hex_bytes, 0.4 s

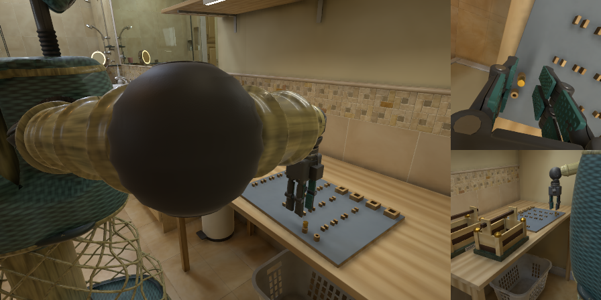R 196 398 599, 0 100 0, 79 0 62, 32. Base. Camera 491, -1 36 93, 100 3 0

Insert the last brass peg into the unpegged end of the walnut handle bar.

7BF7F58B0800800800B5D800800800
